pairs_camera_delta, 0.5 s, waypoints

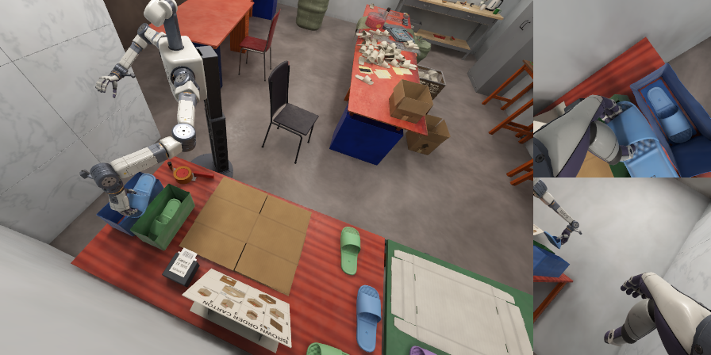R -1046 -559 1351, -14 99 4, 3 5 -100, 80, tips 15 -1 125, 21 95 126, 4 94 125, -13 95 122, -28 95 107. L -607 102 915, 5 6 100, 26 -96 4, 50, tips 15 -15 124, 20 -82 125, 4 -78 125, -13 -84 121, -28 -78 109. Base. Camera 1141, 11 -57 -81

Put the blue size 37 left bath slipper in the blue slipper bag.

R: position x=+1 y=+0 z=-1 rotation rx=+0.1 ry=-0.2 rz=+0.1 grip=+1 thumb thumb_x=+0 thumb_y=+0 thumb_z=+0 index index_x=+0 index_y=+0 index_z=+0 middle middle_x=+0 middle_y=+0 middle_z=+0 ring ring_x=+0 ring_y=+0 ring_z=+0 little little_x=+0 little_y=+0 little_z=+0 | L: position x=+1 y=+0 z=+0 rotation rx=+0.0 ry=-0.2 rz=+0.0 grip=-14 thumb thumb_x=+0 thumb_y=-7 thumb_z=-1 index index_x=+0 index_y=+6 index_z=+0 middle middle_x=+0 middle_y=-1 middle_z=+0 ring ring_x=+0 ring_y=+2 ring_z=+0 little little_x=+0 little_y=+0 little_z=+0 | base forward=+20 left=-23 turn_left=-6.2
